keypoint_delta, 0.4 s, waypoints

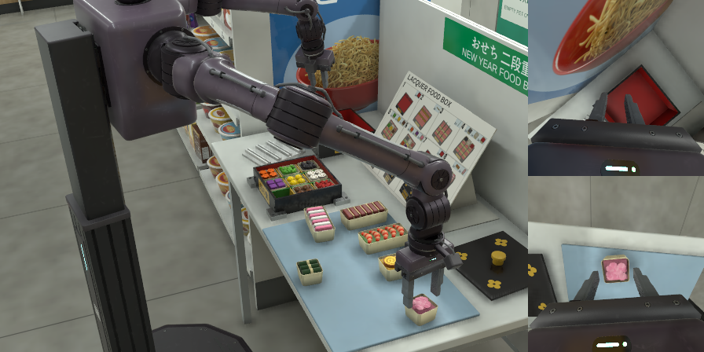R 268 912 1068, 0 100 0, -88 0 -47, 61. L 125 805 1979, 14 95 29, 89 1 -45, 30. Base. Camera 980, -3 50 87, 100 6 0

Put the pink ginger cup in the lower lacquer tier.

R500515500496499498504499502 L500500500 B500500500
